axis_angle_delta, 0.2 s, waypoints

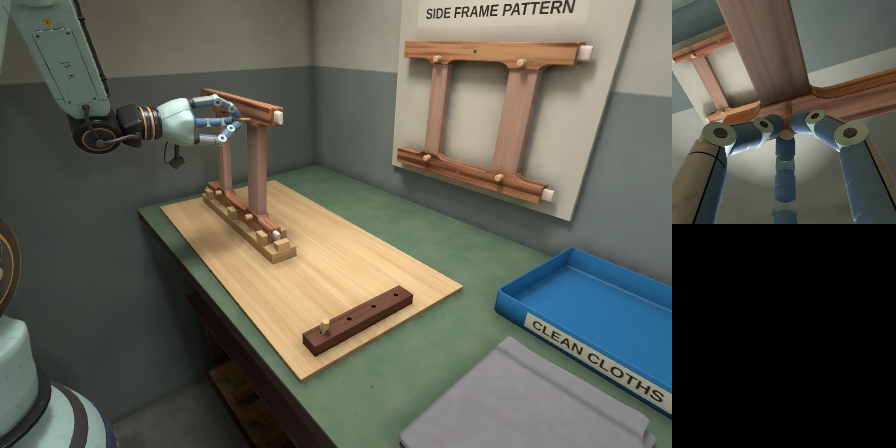R 458 257 307, 98 -16 -10, 18 66 73, 8, tips 0 -9 145, 11 8 146, -11 8 146. Base. Camera 24 -461 467, 64 62 -45, 69 -72 -1

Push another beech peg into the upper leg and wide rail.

position: 0.4 0.1 -0.2; rotation: 0.99 -0.14 -0.09 27.6; gripper: 0.0; thumb: 0.0 1.0 -0.6; index: -1.8 -0.8 -1.0; middle: 1.7 -0.8 -1.0
base: 0.0 0.0 0.0
